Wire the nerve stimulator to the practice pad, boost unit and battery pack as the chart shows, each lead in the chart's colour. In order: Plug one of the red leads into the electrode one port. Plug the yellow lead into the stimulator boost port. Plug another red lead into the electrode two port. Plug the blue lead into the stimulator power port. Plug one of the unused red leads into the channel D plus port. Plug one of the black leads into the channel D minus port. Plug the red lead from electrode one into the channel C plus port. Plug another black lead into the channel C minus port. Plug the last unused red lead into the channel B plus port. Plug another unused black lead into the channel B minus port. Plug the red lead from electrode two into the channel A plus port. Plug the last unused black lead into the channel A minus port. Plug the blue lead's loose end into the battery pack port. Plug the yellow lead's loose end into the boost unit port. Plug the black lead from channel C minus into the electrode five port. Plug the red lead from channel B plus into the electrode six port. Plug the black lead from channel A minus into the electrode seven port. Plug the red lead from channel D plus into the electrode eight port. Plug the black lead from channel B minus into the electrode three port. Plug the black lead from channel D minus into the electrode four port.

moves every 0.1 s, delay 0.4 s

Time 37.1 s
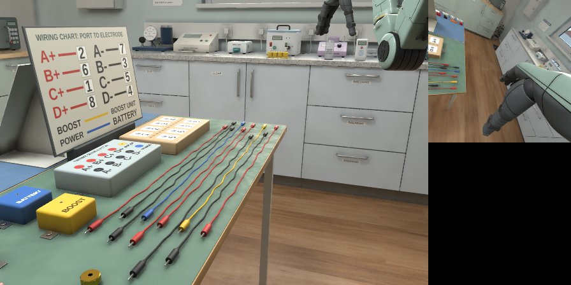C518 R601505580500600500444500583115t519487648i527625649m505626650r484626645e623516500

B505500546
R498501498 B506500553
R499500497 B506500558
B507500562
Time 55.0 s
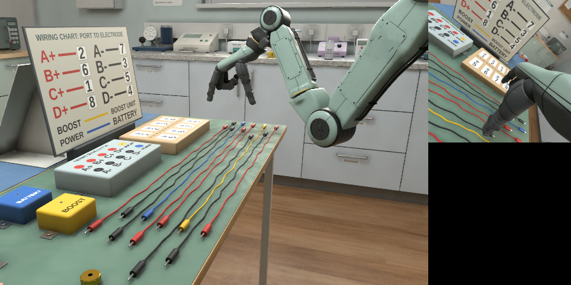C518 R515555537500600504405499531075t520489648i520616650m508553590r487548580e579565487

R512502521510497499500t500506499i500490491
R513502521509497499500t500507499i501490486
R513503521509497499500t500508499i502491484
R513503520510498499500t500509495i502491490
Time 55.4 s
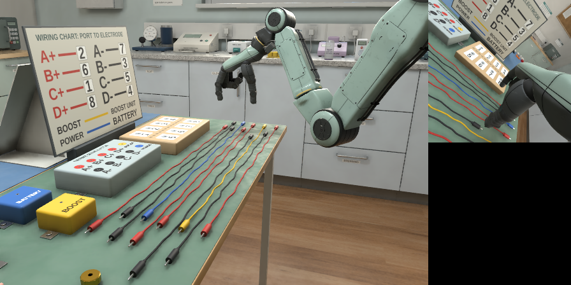C518 R519555546501599516404497527057t520501649i520603649m508553590r487548580e582565488

R513504520510498499500t500511487i501491496
R513504520510497500500t502512481i501491499
R515505519510497499500t502510486i501495500
R516507518511497499500t501509493i500495500
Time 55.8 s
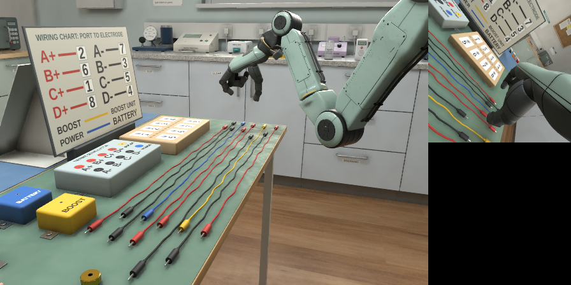C518 R526556557501595532402494521038t520513646i522587631m508553590r487548580e585566488

R517508518511497499500t500509498i500496500
R517508517511497499500t500507499
R518510515511497499500t500503500
R518512514511497499500t500502500
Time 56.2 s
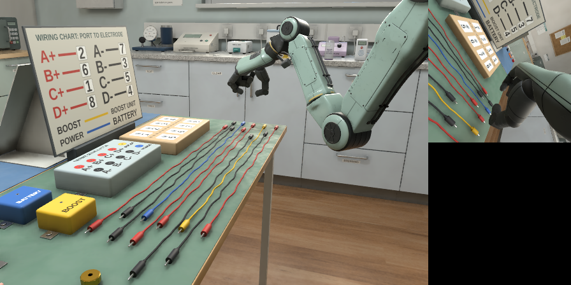C518 R532558567500589546401492515020t522527629i523579631m508552590r487548580e590569486

R518512513512497499500t500502500
R519513513512497499500t500499500i500499500
R519514512511496499500t501502499i501496499m500500499r500500499
R520515512510497499500t500501500i500500499m500500501r500501500
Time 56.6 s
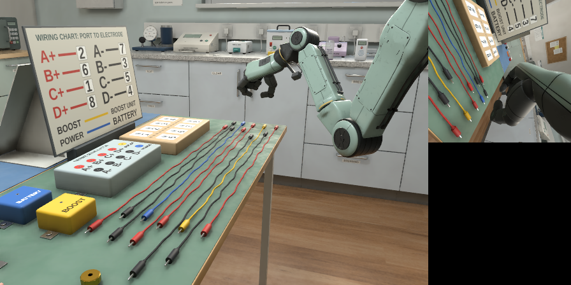C518 R539561573499582558401491510014t522532629i523577631m508552590r487548580e596572481

R520515511510498499500t500502499i500499499m500500501
R519515510510497499500t500501500i500502500r500500501
R518516510509497499500t500501500i500501501
R518518510508498499500
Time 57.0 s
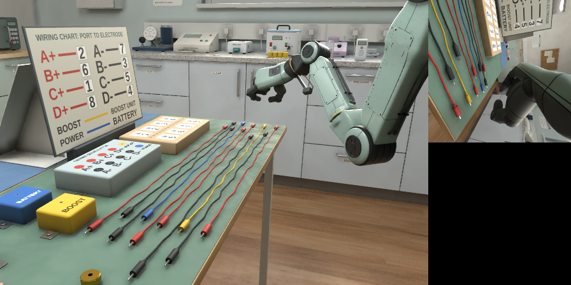C518 R548567580496570572400492503011t522534629i524576630m508552590r487549579e602574474

R517520509506498500500
R515521508505499500500
R512521507504499499500
R508521505503499499500
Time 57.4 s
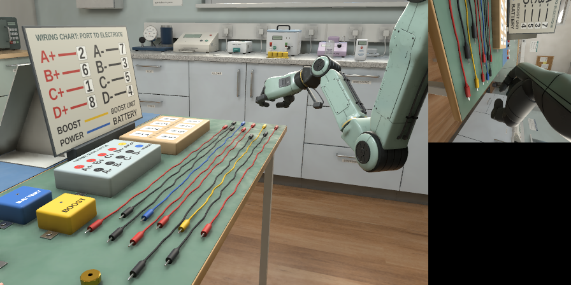C518 R555572585494561579400493498010t522535628i524577631m508552590r487548580e606576469

R505517502
R502513500
R500507500
hold
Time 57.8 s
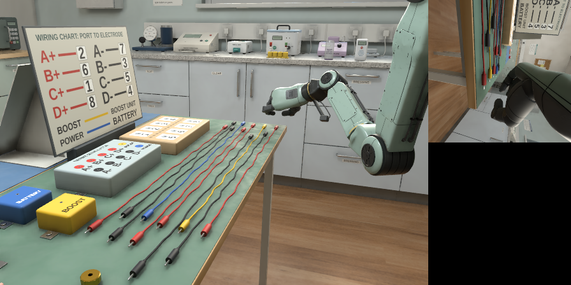C518 R560581588493556582400493496010t522535628i524577631m508552590r487548580e608577465

hold
hold
hold
hold
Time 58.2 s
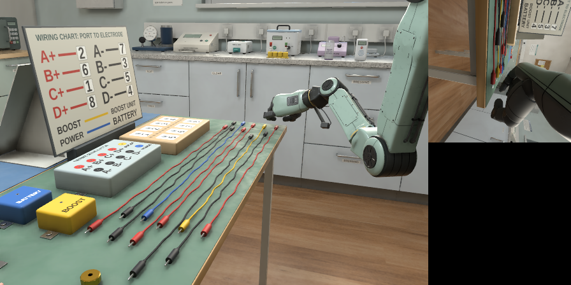C518 R561584589493556583400493496010t522535628i524577631m508552590r487548580e608577464

hold
R491495495500504502500
R483491490500508504500
R482499488500509504500
R485508490501507503500
R491508494
R497504498500501501500
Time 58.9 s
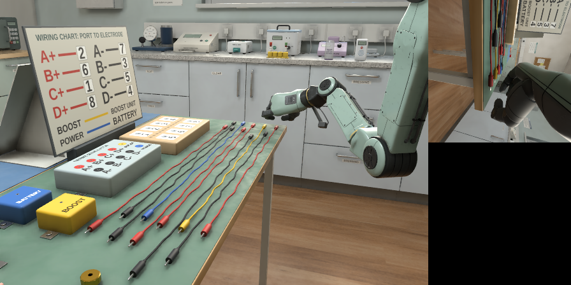C518 R557582587496556583400490502010t522535628i524577631m508552590r487548580e607577462

hold
hold
R500501499
hold
